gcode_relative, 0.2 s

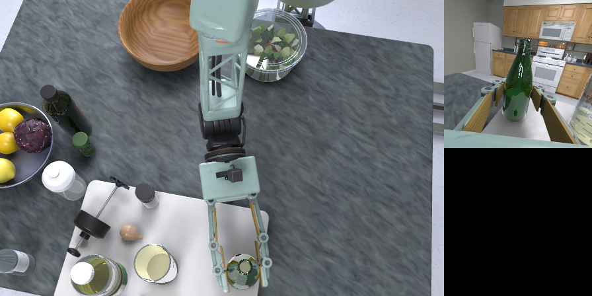R 1019 -46 87, 93 32 -18, 33 -94 0, 65. Camera 1081 -74 979, -35 -7 -94, -18 98 -1

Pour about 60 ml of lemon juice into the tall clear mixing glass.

G91 G1 X0.2 Y0.0 Z-0.5 A0.0 B0.0 C0.0 S104.6
